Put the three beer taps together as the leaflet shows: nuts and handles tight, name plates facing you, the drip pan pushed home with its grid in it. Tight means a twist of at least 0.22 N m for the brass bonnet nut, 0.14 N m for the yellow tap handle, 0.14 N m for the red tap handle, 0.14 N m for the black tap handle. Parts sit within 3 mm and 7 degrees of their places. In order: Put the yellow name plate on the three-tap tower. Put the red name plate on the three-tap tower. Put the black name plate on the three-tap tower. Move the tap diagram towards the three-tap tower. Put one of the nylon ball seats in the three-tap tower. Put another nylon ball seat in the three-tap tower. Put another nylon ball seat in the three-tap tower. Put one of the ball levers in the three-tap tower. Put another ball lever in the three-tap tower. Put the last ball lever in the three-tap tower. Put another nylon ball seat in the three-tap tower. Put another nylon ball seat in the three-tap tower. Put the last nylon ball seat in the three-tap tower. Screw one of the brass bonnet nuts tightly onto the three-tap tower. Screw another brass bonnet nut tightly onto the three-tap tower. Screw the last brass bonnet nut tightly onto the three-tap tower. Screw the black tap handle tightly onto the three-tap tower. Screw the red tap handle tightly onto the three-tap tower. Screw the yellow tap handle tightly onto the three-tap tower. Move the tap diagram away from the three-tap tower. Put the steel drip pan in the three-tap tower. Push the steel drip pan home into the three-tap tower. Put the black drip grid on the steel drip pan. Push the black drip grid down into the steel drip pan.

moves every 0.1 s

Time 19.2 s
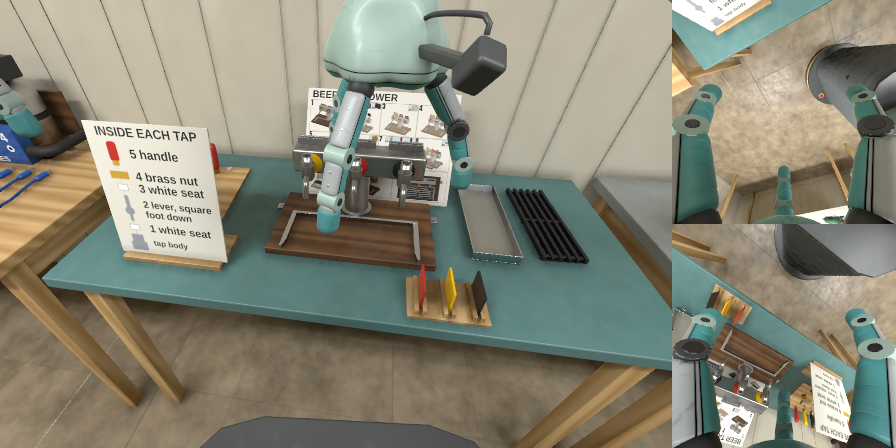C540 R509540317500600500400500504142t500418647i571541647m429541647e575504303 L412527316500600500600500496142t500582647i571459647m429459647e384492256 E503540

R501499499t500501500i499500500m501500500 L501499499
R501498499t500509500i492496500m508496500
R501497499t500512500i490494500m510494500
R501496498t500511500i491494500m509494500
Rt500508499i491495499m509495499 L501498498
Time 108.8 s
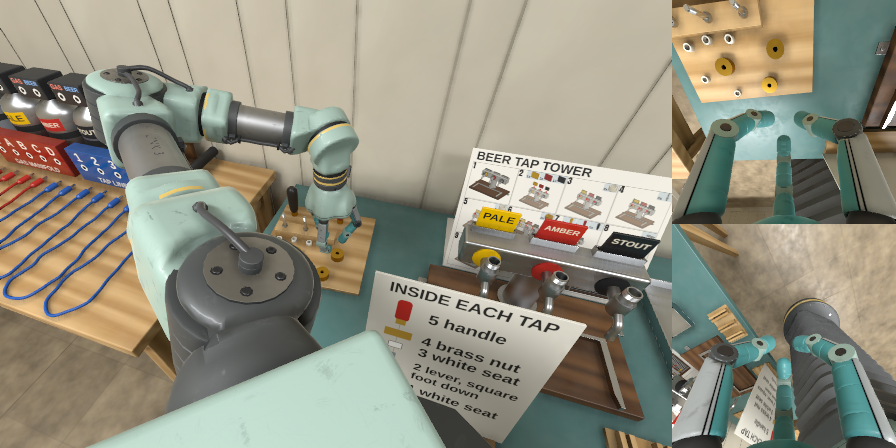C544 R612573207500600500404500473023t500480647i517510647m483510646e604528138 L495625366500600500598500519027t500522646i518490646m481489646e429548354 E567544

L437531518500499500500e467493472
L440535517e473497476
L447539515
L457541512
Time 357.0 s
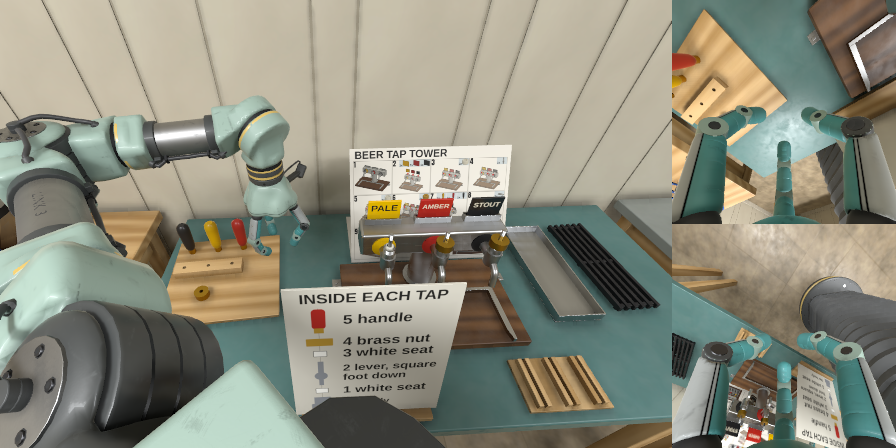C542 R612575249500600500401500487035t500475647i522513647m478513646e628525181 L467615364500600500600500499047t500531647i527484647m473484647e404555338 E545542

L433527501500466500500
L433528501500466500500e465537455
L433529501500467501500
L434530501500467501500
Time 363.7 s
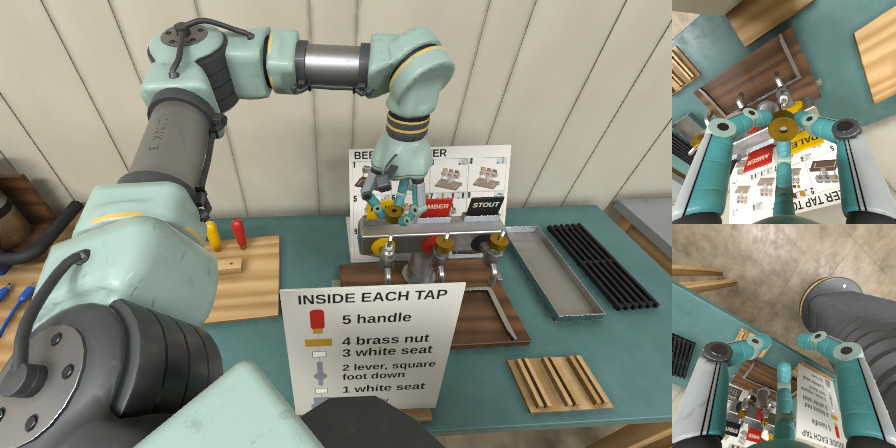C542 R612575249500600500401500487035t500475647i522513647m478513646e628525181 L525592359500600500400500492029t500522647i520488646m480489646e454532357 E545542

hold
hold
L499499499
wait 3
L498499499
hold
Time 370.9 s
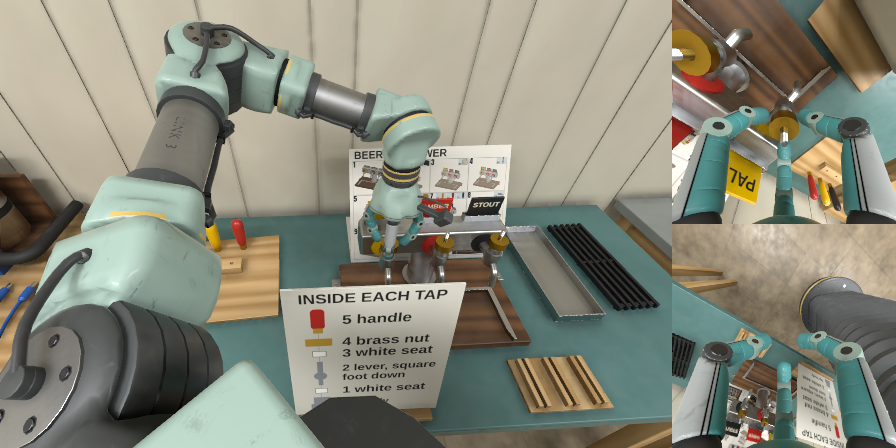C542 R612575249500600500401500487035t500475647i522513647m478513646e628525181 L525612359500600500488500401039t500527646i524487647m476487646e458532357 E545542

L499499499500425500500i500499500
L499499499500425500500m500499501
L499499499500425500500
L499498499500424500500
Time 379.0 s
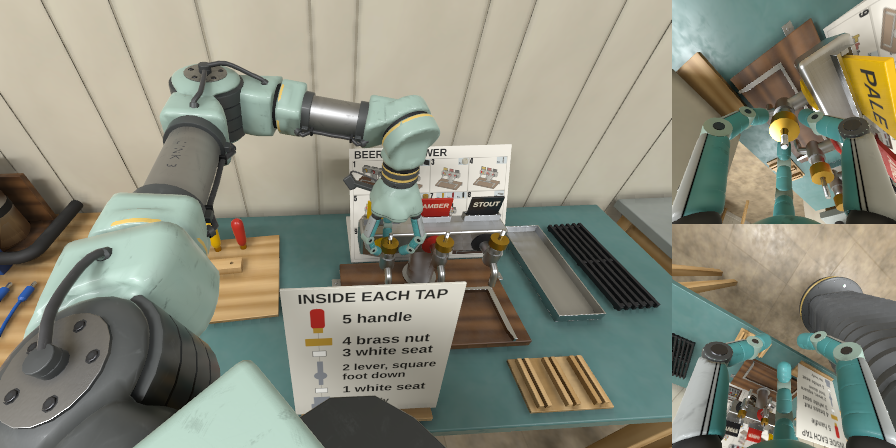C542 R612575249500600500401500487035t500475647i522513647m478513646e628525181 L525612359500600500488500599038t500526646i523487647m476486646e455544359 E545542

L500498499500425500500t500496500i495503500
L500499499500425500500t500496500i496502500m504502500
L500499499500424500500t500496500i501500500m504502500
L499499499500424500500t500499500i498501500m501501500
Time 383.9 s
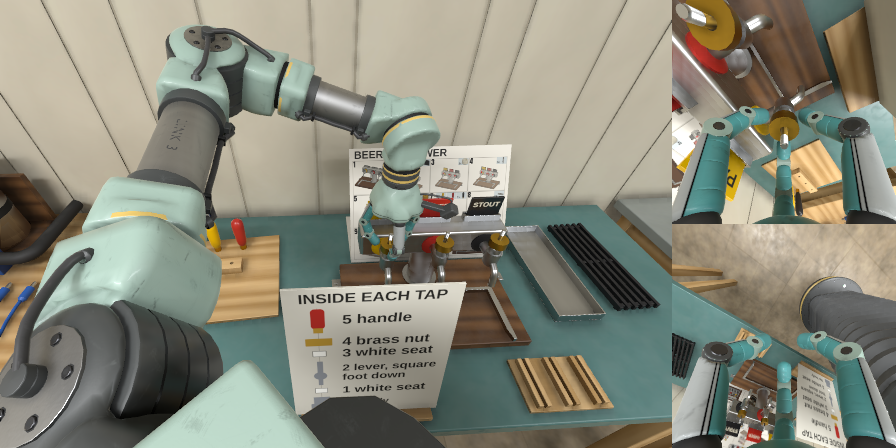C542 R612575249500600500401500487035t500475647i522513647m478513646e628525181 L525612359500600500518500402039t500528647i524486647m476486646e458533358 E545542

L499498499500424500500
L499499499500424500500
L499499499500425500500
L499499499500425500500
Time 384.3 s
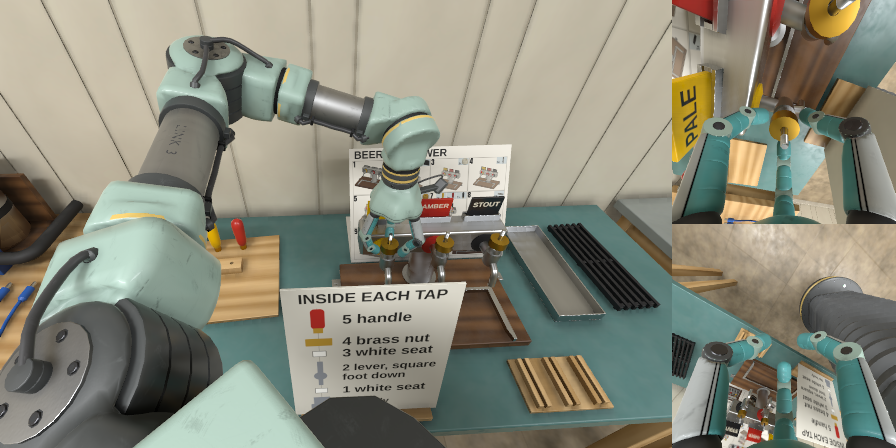C542 R612575249500600500401500487035t500475647i522513647m478513646e628525181 L525612359500600500584500446040t500529647i524486647m476486646e457536358 E545542

L499498499501425500500
L499499499500424500500
L499499499500424500500
L499499499500424500500e502506501
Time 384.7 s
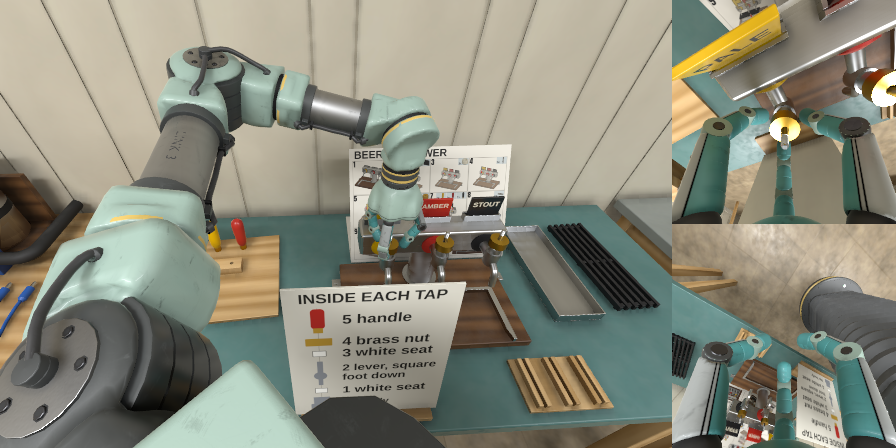C542 R612575249500600500401500487035t500475647i522513647m478513646e628525181 L525612359500600500597500525040t500529647i524486647m476486646e456539359 E545542

L500499499500425500500
L500498499500425500500
L500498499500425500500
L499499499500425500500
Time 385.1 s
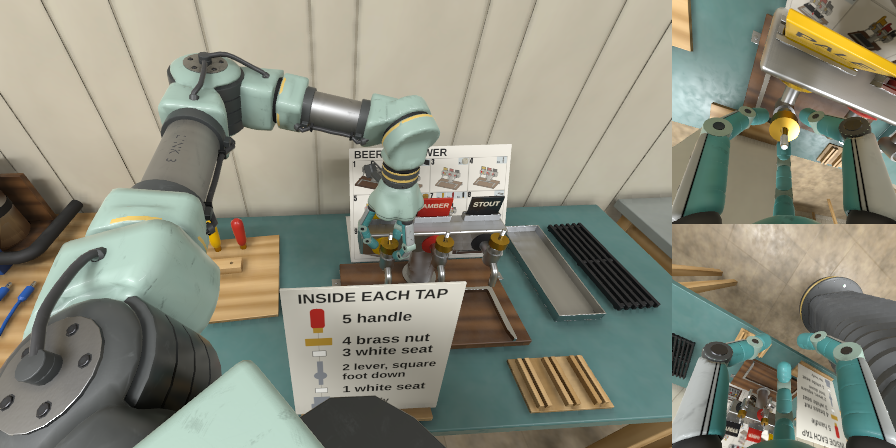C542 R612574249500600500401500487035t500475647i522513647m478513646e628525181 L525612359500600500548500588040t500529647i524486647m476486646e455541359 E545542

L499499499500425500500
L499499499500424500500
L499499499500424500500
L499499499500424500500t500496500i496502500m503502500
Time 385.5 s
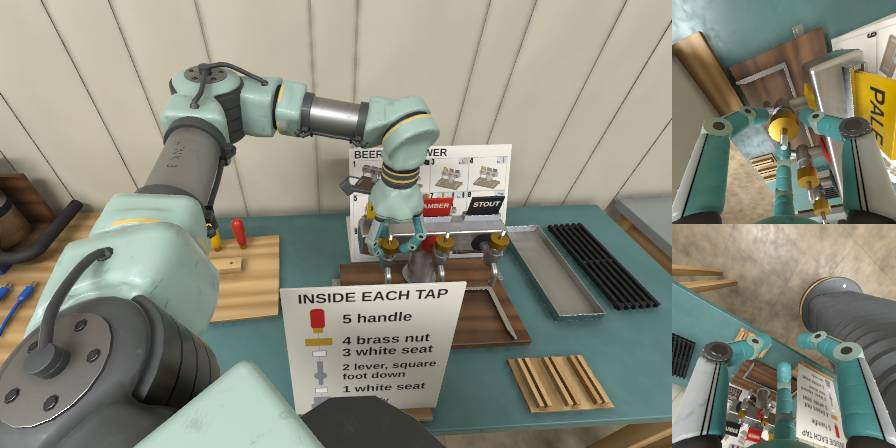C542 R612574249500600500401500487035t500475647i522513647m478513646e628525181 L525612359500600500468500595040t500529647i524486647m476486646e455544359 E545542

L499499499500425500500t500495500i495503500m504502500
L499499499500425500500t500495500m504502500e503508501
L499499499500425500500t500495500i495503500m504502500
L499498499500432500500t500495500i499500499m499500500
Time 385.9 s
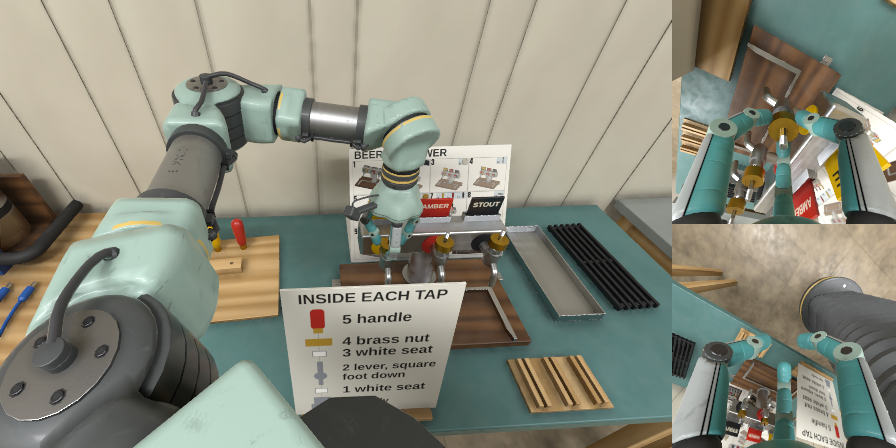C542 R612575249500600500401500487035t500475647i522513647m478513646e628525181 L525612359500600500409500542032t500523647i521489648m479487647e455548360 E545542

L500499499500470500500t500499500i497501499m501501500
L500499499500514500500t500494497i489505495m509506496
L500499499500550500500t500488494i481509491m517511491
L500499499500567500500t500484492i477512488m521512488
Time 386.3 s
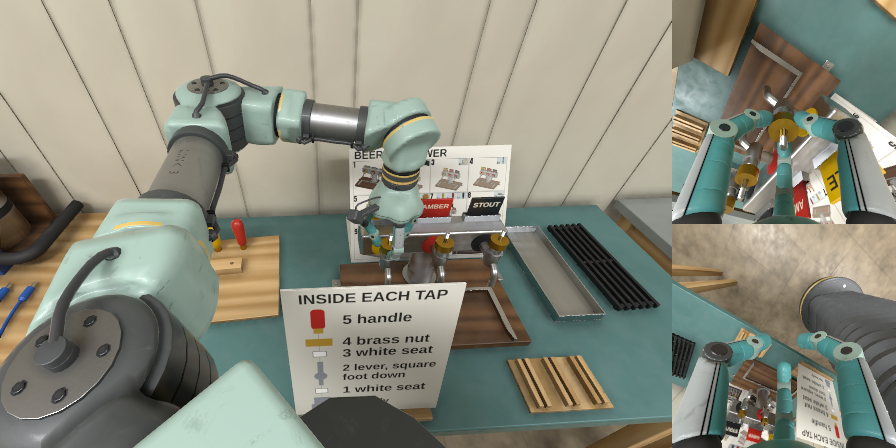C542 R612575249500600500401500487035t500475647i522513647m478513646e628525181 L525613359500600500414500550029t500521646i519488646m479489646e455548360 E545542

L500498500500572500500i479513489
L500498499500574500500i480513489m522509489
L500498499500574500500e504486499
L500498499500575500500
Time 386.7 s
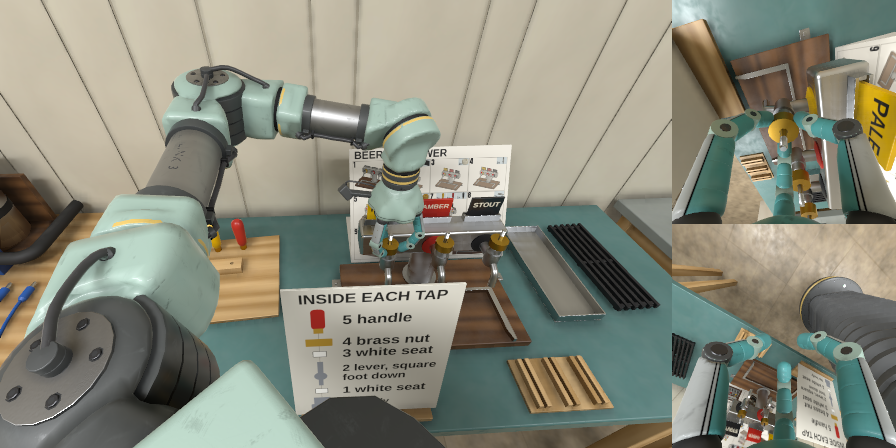C542 R612575249500600500401500487035t500475647i522513647m478513646e628525181 L525613359500600500476500597028t500521646i519489646m480489646e455545359 E545542

L500498499500575500500
L499498498500575500500
L499498498500575500500
L499498498500575500500
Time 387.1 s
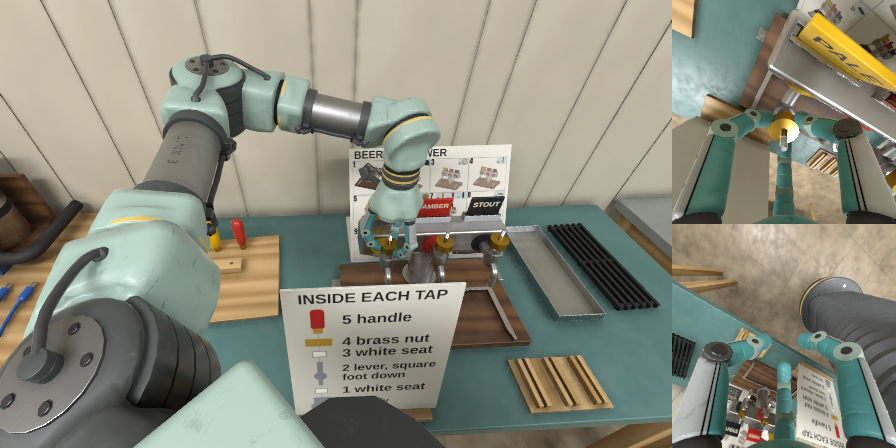C542 R612575249500600500401500487035t500475647i522513647m478513646e628525181 L525613359500600500554500584028t500521646i519489646m480489646e456541359 E545542

L499498498500575500500
L499498498500575500500
L499498498500575500500i480513489m521508490
L498498498500575500500
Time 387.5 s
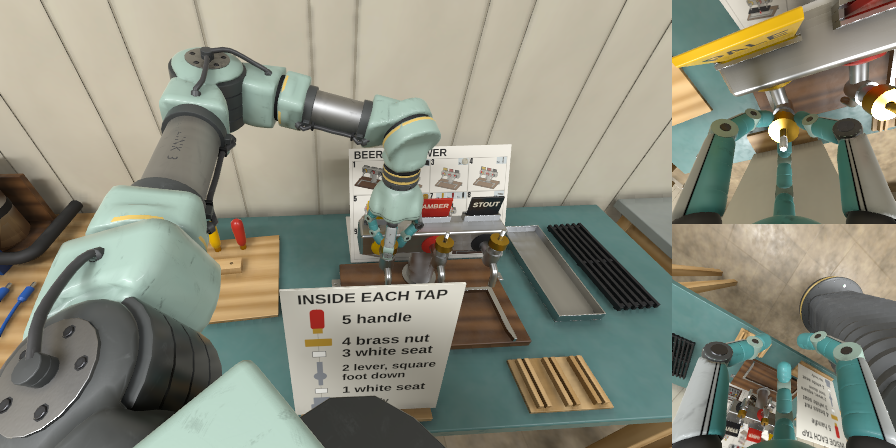C542 R612575249500600500401500487035t500475647i522513647m478513646e628525181 L525613359500600500596500528028t500521646i519489646m480489646e456539359 E545542

L498498499499574500500
L498498499499574500500e504489498
L498498499500574500500
L498498499500575500500
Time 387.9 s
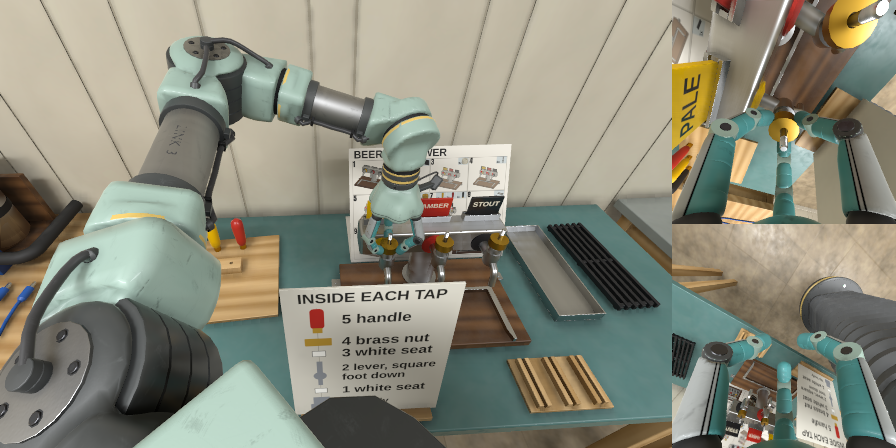C542 R612574249500600500401500487035t500475647i522513647m478513646e628525181 L525613359500600500581500442028t500522646i519490647m481489646e456536358 E545542

L498498499500575500500
L498498499500571500500
L498498500500552500500
L498498500500530500500
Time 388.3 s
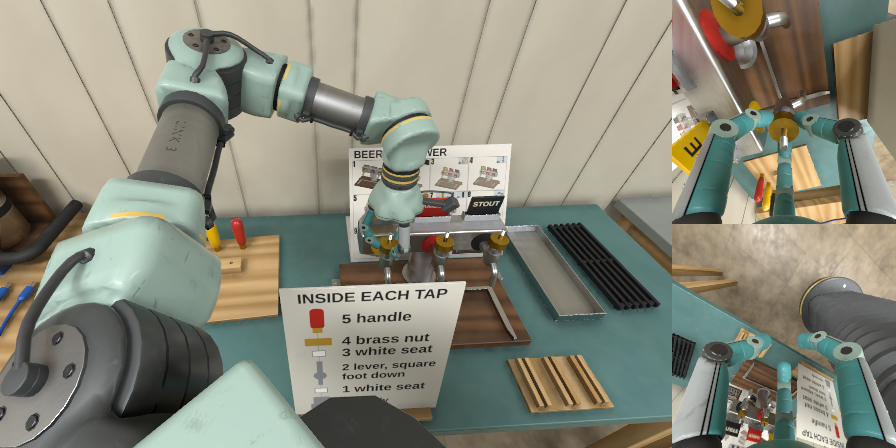C542 R612574249500600500401500487035t500475647i522513647m478513646e627525181 L525613359500600500529500404028t500522646i519489647m480490646e457534358 E545542

Li480513488m522506490
hold
hold
Li481515488
L498498500500506500500
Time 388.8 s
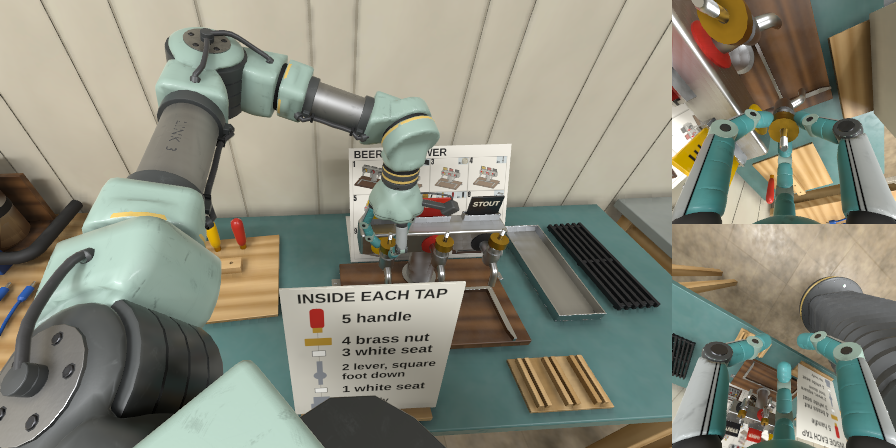C542 R612574249500600500401500487035t500475647i522513647m478513646e627525181 L525613359500600500518500402028t500521646i518488646m480490646e457534358 E545542

L498498500500515500500
L498498500500518500500m523504489
L498498500500514500500
Li482516488
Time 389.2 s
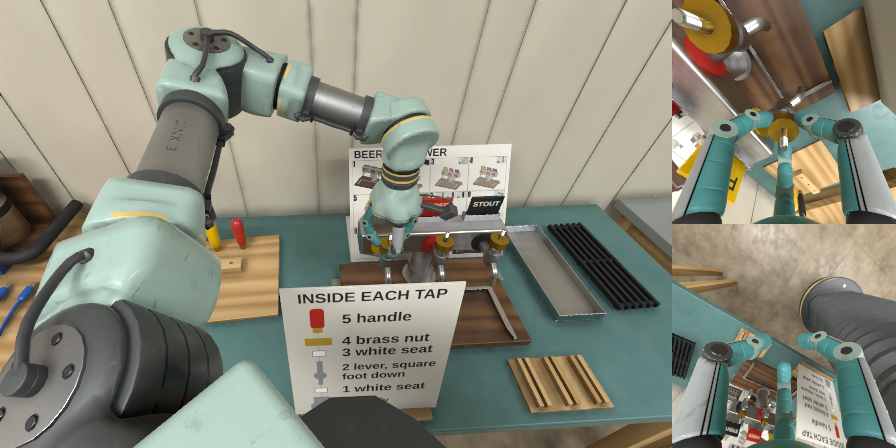C542 R612574249500600500401500487035t500475647i522513647m478513646e628525181 L525613359500600500505500400028t500521646i518488646m480490646e457533358 E545542

hold
hold
L498498500501501501500
Li483517488m524503489
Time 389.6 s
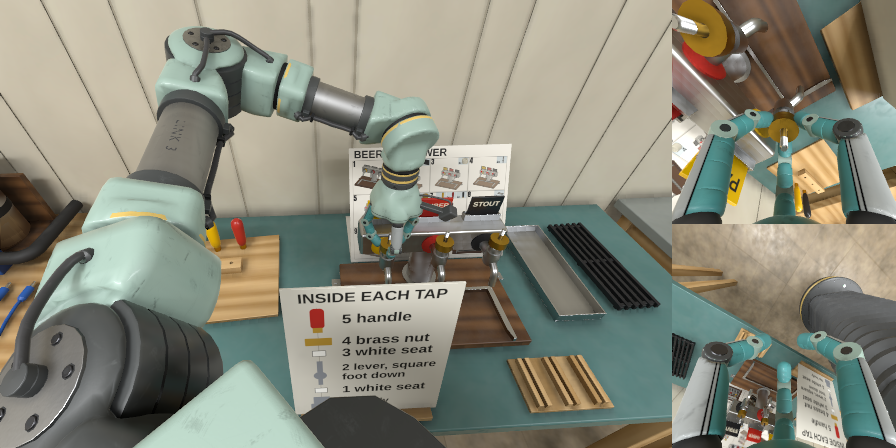C542 R612574249500600500401500487035t500475647i522513647m478513646e628525181 L525613359501600499501499400028t500521646i518488646m480490646e457533358 E545542

hold
Lt500488495i486512492m516506493
L498498500500500500500t500496499i495505498m506501498
Lt500501500i500499500m499500500
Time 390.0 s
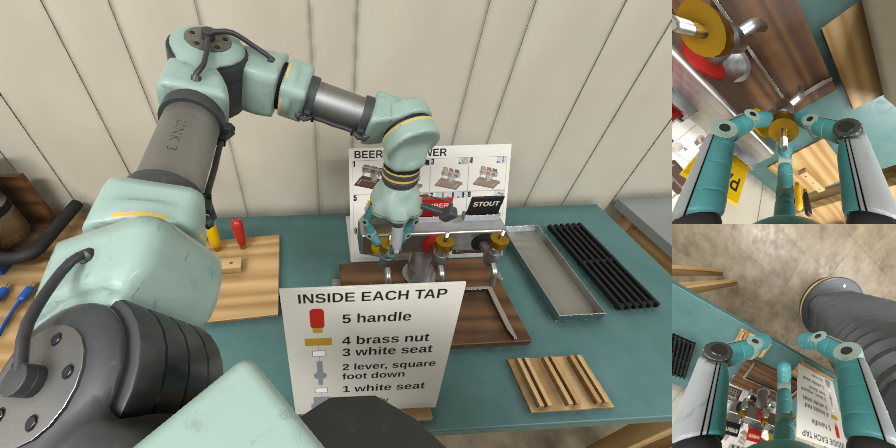C542 R612574249500600500401500487035t500475647i522513647m478513646e628525181 L525612359500600500501500400029t500522646i519488647m479490646e457533358 E545542

Lt500502500i502499500m498498500
Lt500503500i502499500m497498500
Lt500504500i503499500m497498500
Lt500505500i505498500m497497500
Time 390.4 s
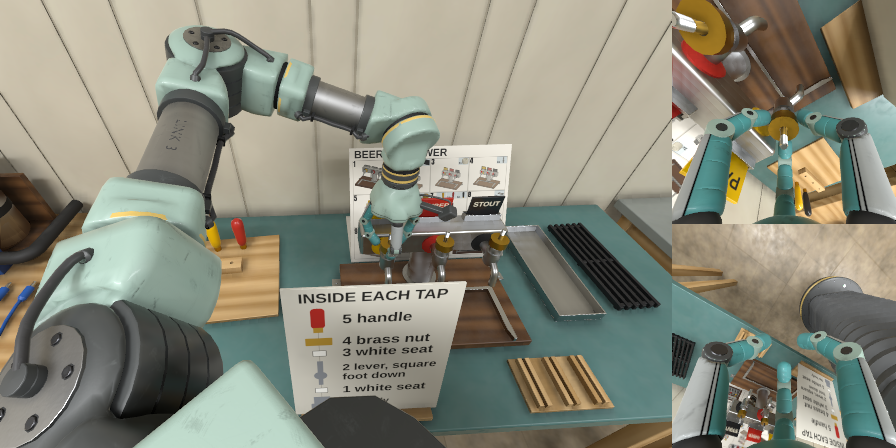C542 R612574249500600500401500487035t500475647i522513647m478513646e628525181 L525612359500600500501500400035t500525646i521486647m476488646e457533358 E545542

hold
Li503499500
hold
L500496499
L499486499
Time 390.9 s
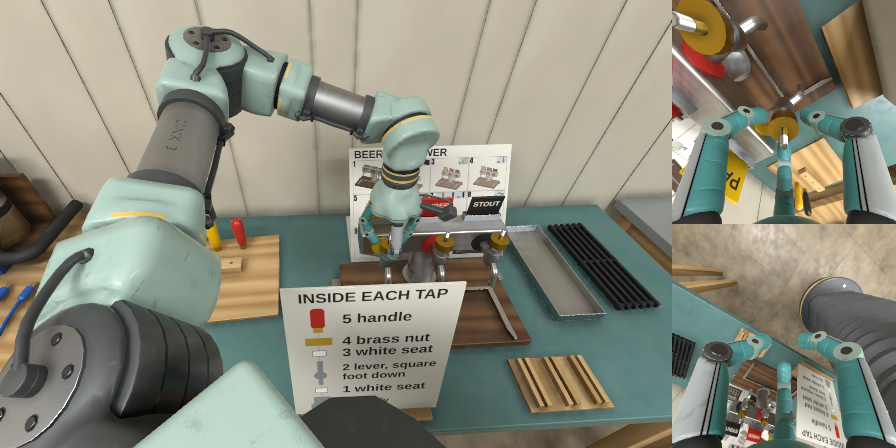C542 R612574249500600500401500487035t500475647i522513647m478513646e628525181 L525612359500600500501500400043t500529646i525485647m475486646e457533358 E545542

L499474499t500502500i501500499m499499500
L496466500
L491466501500498500500i501500500
L476474507500490500500m499499500
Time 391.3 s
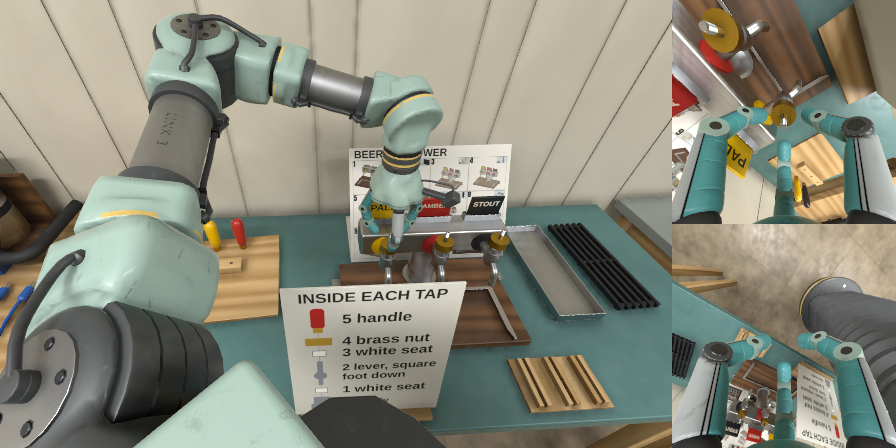C542 R612574249500600500401500487035t500475647i522513647m478513646e628525181 L524604360500600500501500400045t500531646i526485646m474485646e455529356 E545542

L459484513500481500500
L444493518500471500500
L435499521500466500500
L431503522500462500500
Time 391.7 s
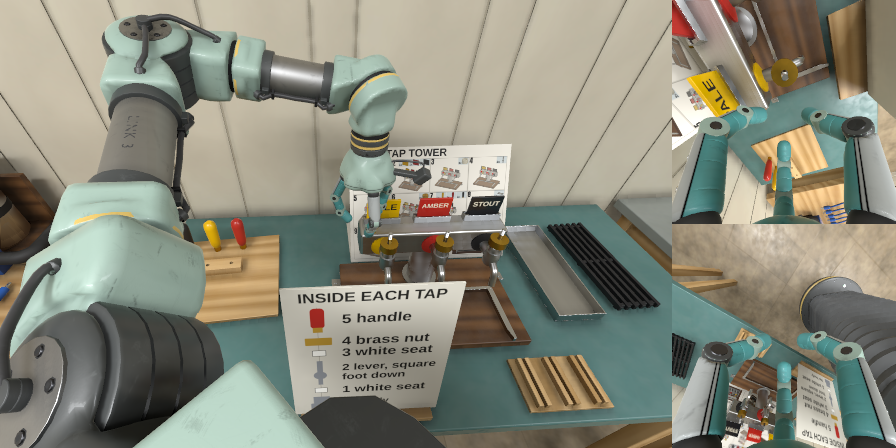C542 R612574249500600500401500487035t500475647i522513647m478513646e628525181 L510600365500600500526500403046t500531646i527485647m473485646e440531354 E545542

L430505522500461501500e442529486
L431507522500460501500e443533483
L431507522500460501500e448535481
L430508522500460501500e451534478
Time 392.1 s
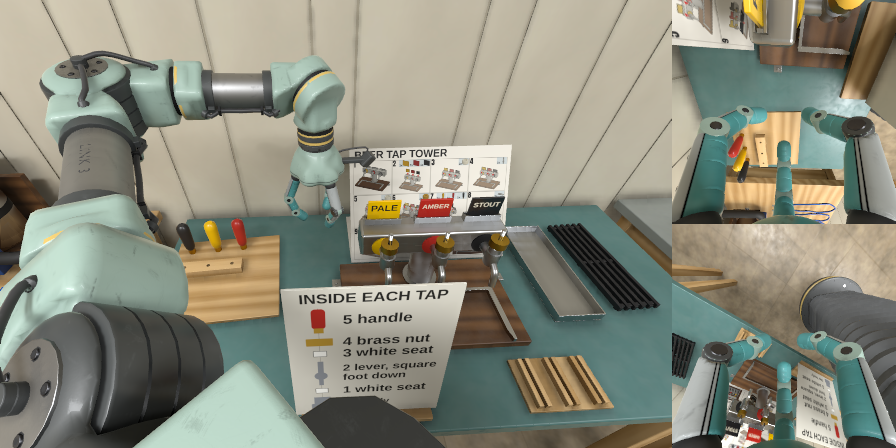C542 R612575249500600500401500487035t500475647i522513647m478513646e628525181 L488603372500600500564500423046t500531646i527485647m473484646e422541348 E545542

L430509522500461501500e455532476
L430510522500461501500e460529475
L431510522500461501500
L431511521500460500500
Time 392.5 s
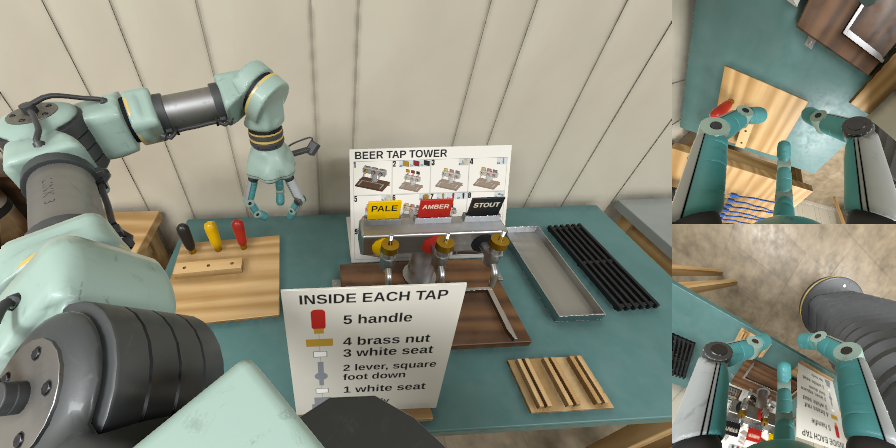C542 R612575249500600500401500487035t500475647i522513647m478513646e628526181 L466607379500600499590499457046t500531646i527485647m473484646e408551340 E545542

L432511521500460501500
L431512521501461501500
L431513521501461501500e482520481
L431514522501461501500e485519483
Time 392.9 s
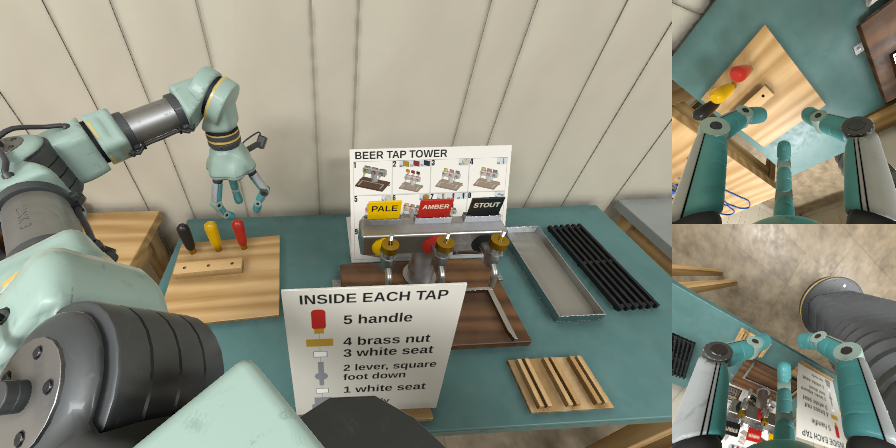C542 R612575249500600500401500487035t500475647i522513647m478513646e628526181 L445611387500600500600500499046t500531646i527485647m473484646e399558333 E545542

L432515521500461501500e490516488
L433516521500461501500e493511491
L433517521500461501500
L434519521501460501500
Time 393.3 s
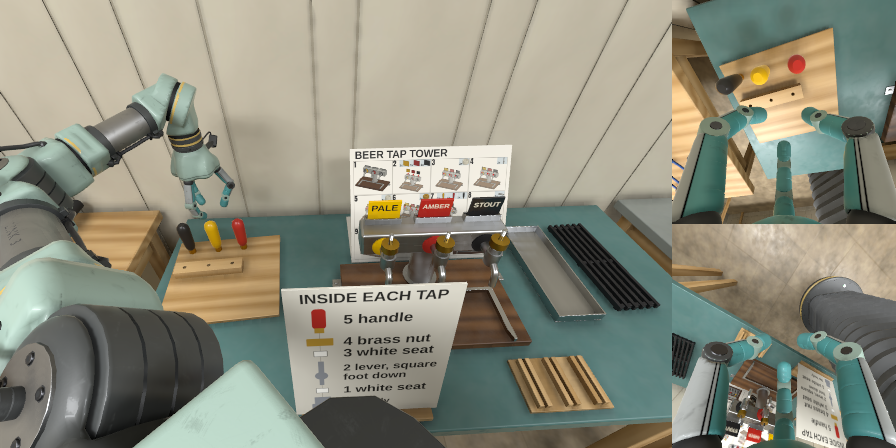C542 R612575249500600500401500487035t500475647i522513647m478513646e629525181 L424616394500600499591500541046t500531646i527485647m473484646e396563329 E545542

L435522520501461501500
L440526518501466501500
L448529515500474500500e509489511
L464530511501483500500e509488511
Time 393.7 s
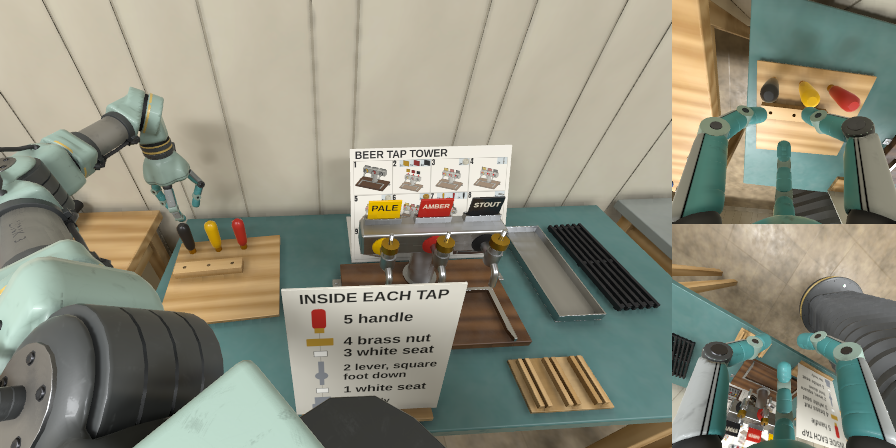C542 R612575249500600500401500487035t500475647i522513647m478513646e629525181 L404624400501600499569500573046t500531646i527485647m473484646e398562330 E545542

L479528506e509490512
L491520502e506496508
Le503497505
hold
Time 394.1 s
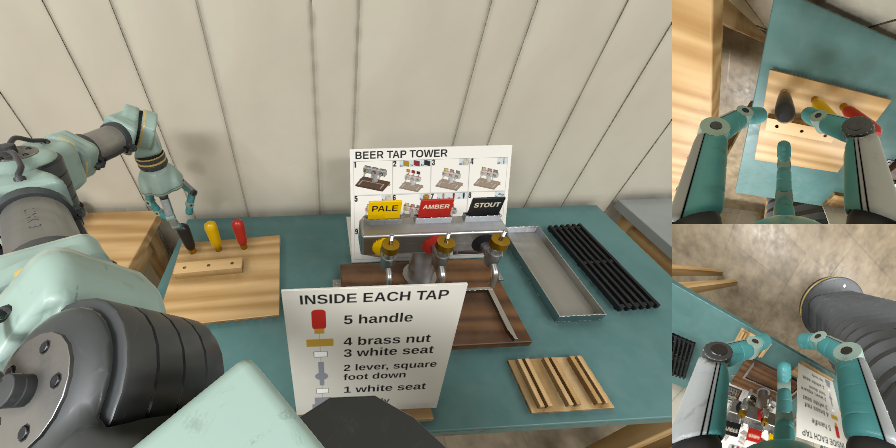C542 R612575249500600500401500487035t500475647i522513647m478513646e629526181 L399632402501600500563500578046t500531646i527485647m473484646e399560332 E545542

hold
hold
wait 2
L500498498
L500499498
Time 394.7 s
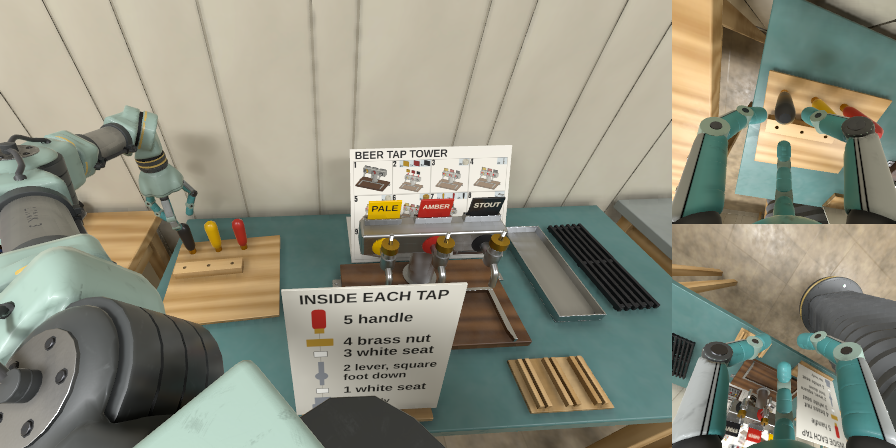C542 R612575249500600500401500487035t500475647i522513647m478513646e629526181 L399633402500600500563500578046t500531646i527485647m473484646e399560332 E545542

L501507498
L501516498
L501522498
L500524498t500496500i496502500m503502500
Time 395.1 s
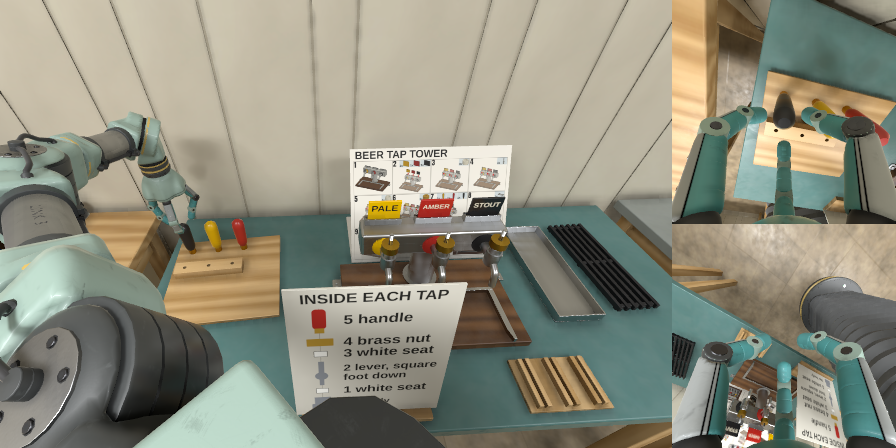C542 R612575249500600500401500487035t500475647i522513647m478513646e629526181 L399637402500600500563500578046t500531646i527485647m473484646e400559334 E545542

L500523498t500495500i495503500m504502500
L500520498m504502500
L500513498t500495500i495503500m504502500
Lt500495500i495503500m504502500
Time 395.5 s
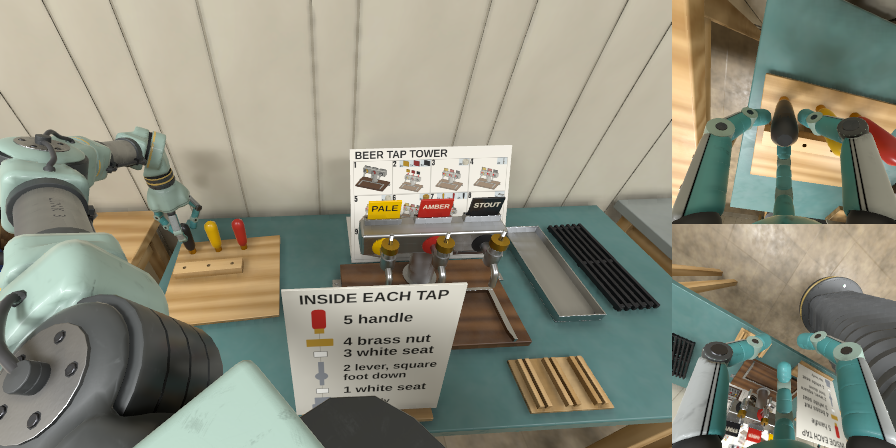C542 R612575249500600500401500487035t500475647i522513647m478513646e629526181 L399644402500600500563500578037t500527646i522487647m477486646e403559336 E545542

Lt500495500i495503500m504502500
Lt500495500i495503500m504502500
Lt500495500i497501500m504503500
Lt500498499i497502498m502501499
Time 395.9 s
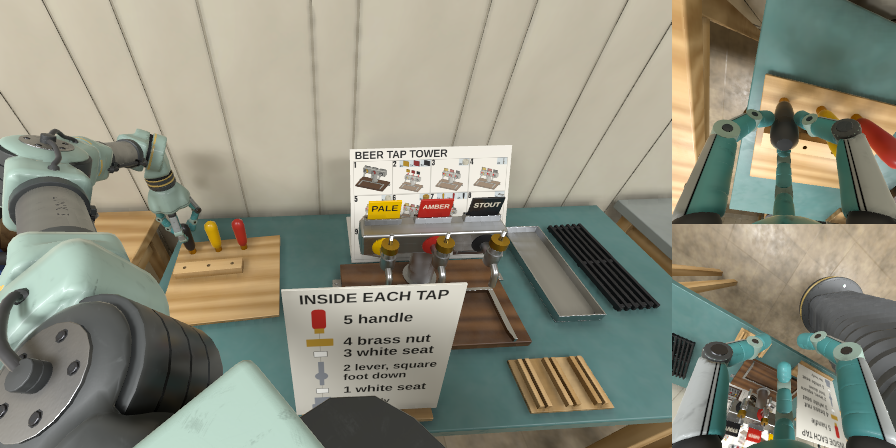C542 R612575249500600500401500487035t500475647i522513647m478513646e629526181 L399645402500600500563500578028t500521647i518489648m480488647e403558336 E545542

Lt500496498i493505496m506504497
Lt500494496i490507494m509506495
Lt500494498i492505497m507504497
hold
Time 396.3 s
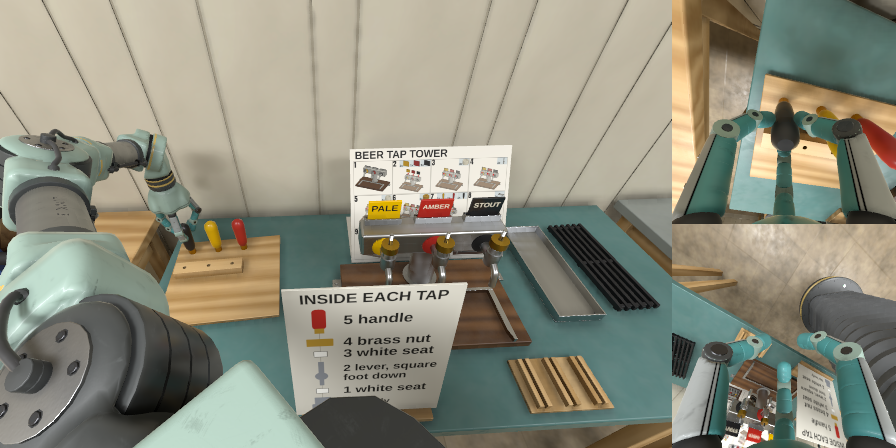C542 R612575249500600500401500487035t500475647i522513647m478513646e629526181 L399645402500600500563500578026t500521646i517490646m481489646e404559336 E545542

Li493504497
hold
L501496497
L502496497
hold
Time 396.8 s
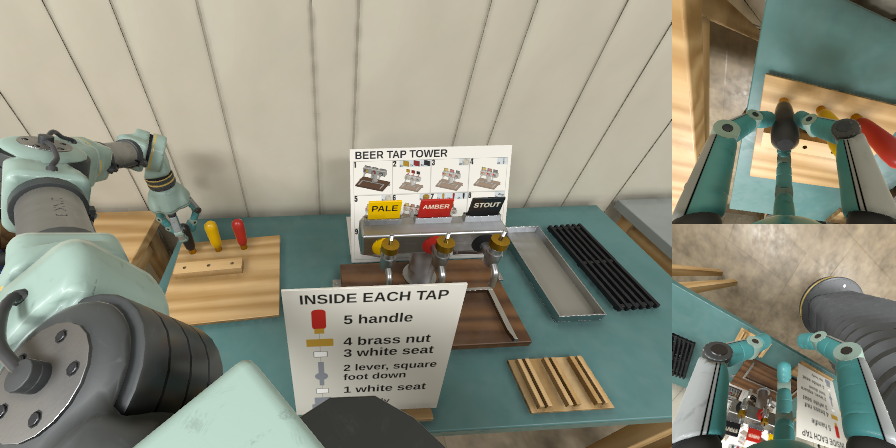C542 R612575249500600500401500487035t500475647i522513647m478513646e629526181 L399645401500600500563500578026t500521647i517490647m481489646e403559336 E545542

hold
hold
L501495498
L501486498
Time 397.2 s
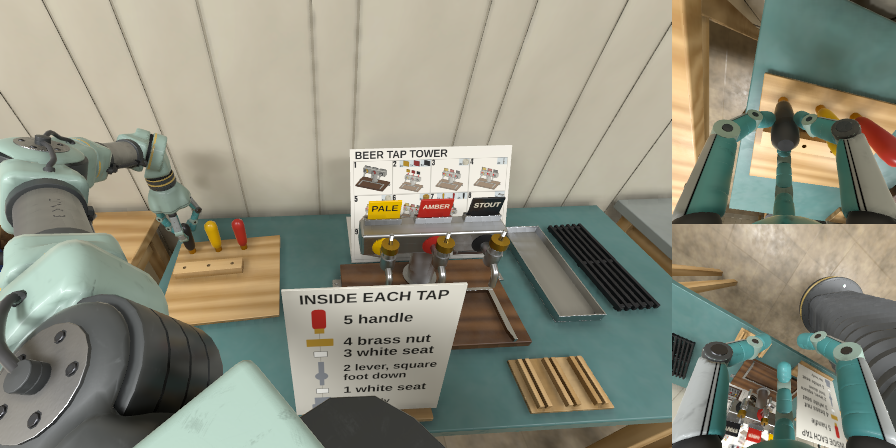C542 R612575249500600500401500487035t500475647i522513647m478513646e629526181 L400644401500600500563500578026t500521647i517490647m480489646e403559336 E545542

L502476496
L507468487499497500500e482503483
L514464476499493500500e475503474
L526460469500486501500t500493497i492505496m509504496e473503469
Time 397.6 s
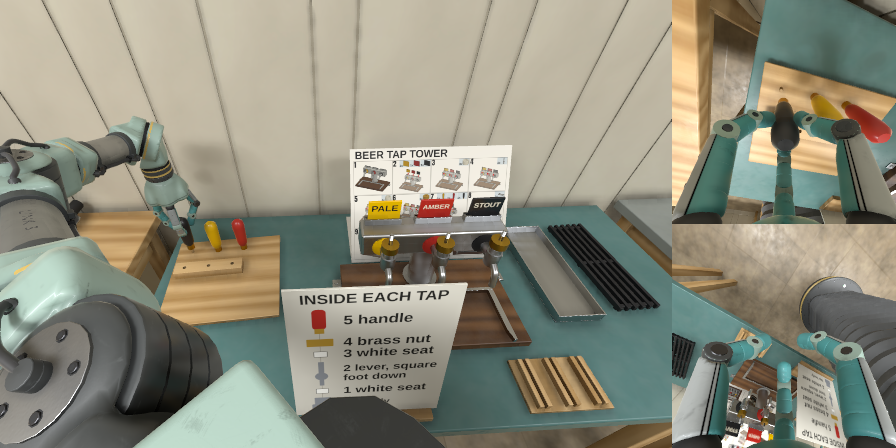C542 R612575249500600500401500487035t500475647i522513647m478513646e629526181 L403636397501600499560500580026t500521647i517490647m480489646e398560330 E545542

L536457467500480501500i491506496m510505496e478503474
L547456469501475501500t500492496i490506495
L553457471500473500500
L558459473500473500500
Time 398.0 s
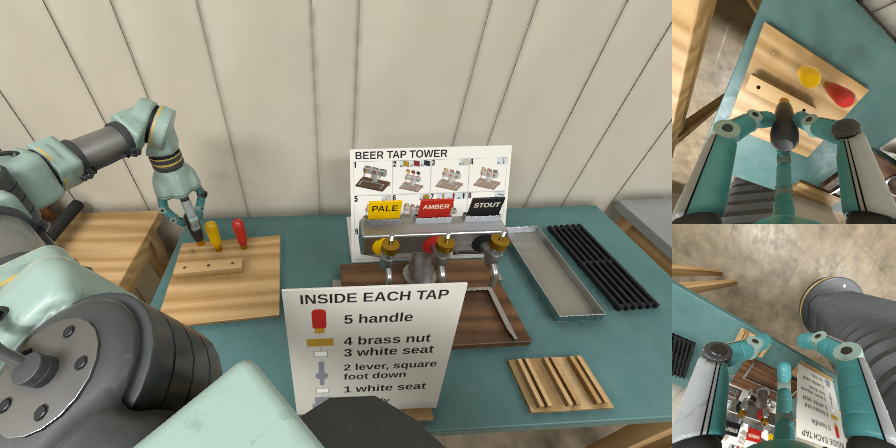C542 R612575249500600500401500487035t500475647i522513647m478513646e629526181 L417622389500600501537499593026t500521646i517490647m481489646e391561323 E545542

L560461475499473500500
L562463476499473500500
L562464478499472500500
L563464479500472499500
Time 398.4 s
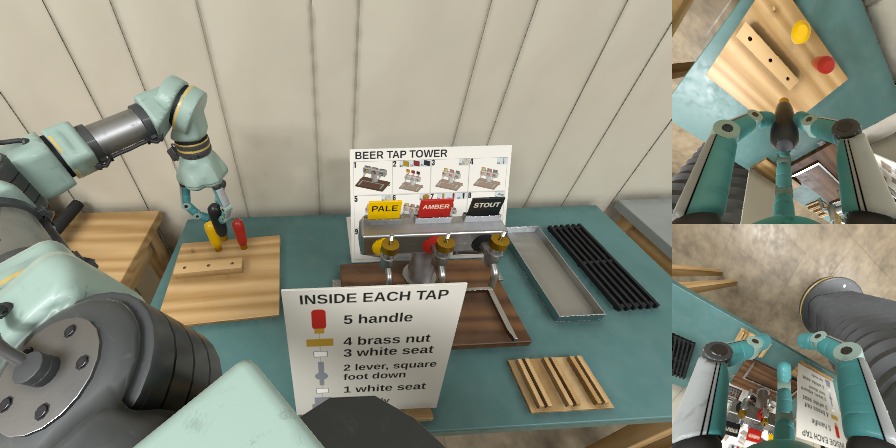C542 R612575249500600500401500487035t500475647i522513647m478513646e629526181 L436611382499600500508500600026t500521646i517490647m481489646e393559325 E545542

L564465480500472499500
L565466481500473499500
L566467481499473500500
L566468482499472500500
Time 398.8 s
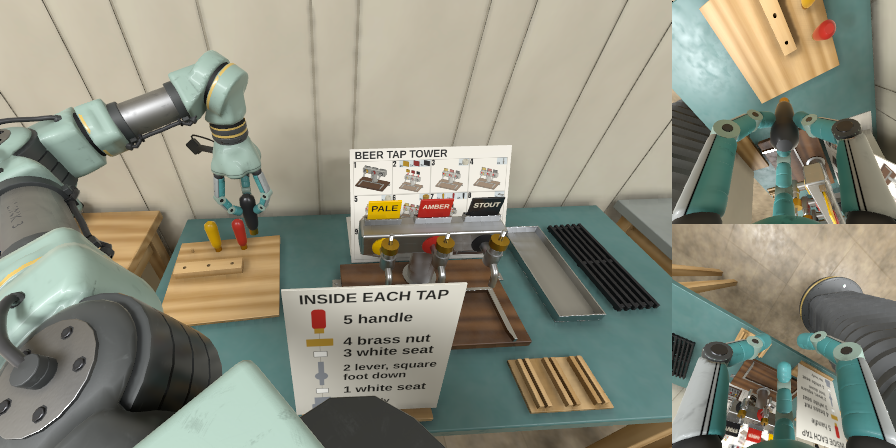C542 R612575249500600500401500487035t500475647i522513647m478513646e628526181 L457601376500600500479500598026t500521646i517490647m481489646e400555333 E545542

L566468483499472500500
L567469484500472500500e543476532
L568470484500473499500
L568471485500472500500
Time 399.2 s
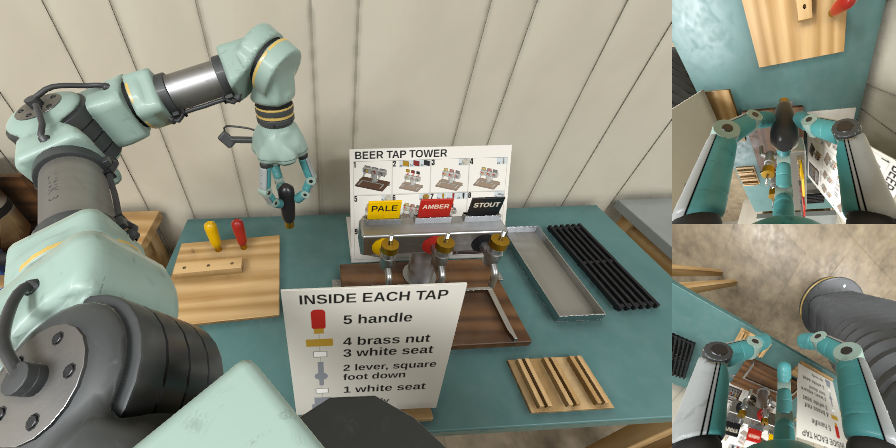C542 R612575249500600500401500487035t500475647i522513647m478513646e628525181 L478592372500600500451500587026t500521646i517490647m481489646e413548344 E545542

L568472485500472500500
L568473486500472500500
L569474486500473499500
L570475487500473499500
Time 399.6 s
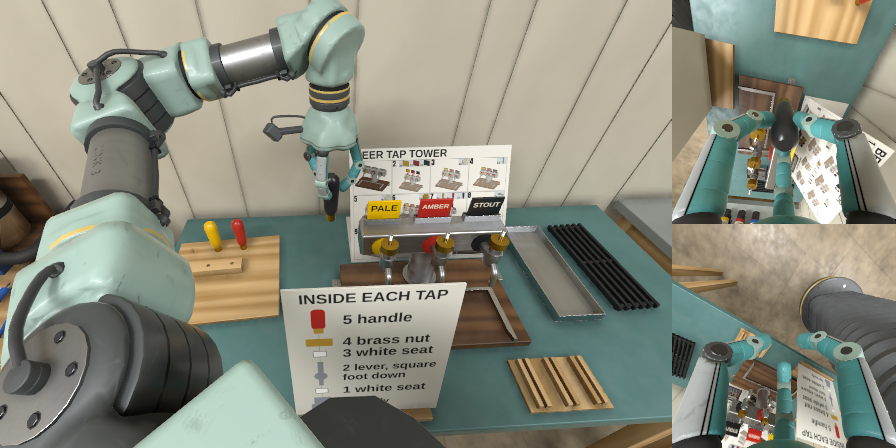C542 R612575249500600500401500487035t500475647i522513647m478513646e628525181 L499584368499600500427500568026t500521646i517490647m481489646e430541352 E545542

L570477487500472499500e567478516
L571478488500472500500
L571479489500472500500
L571480490500473500500
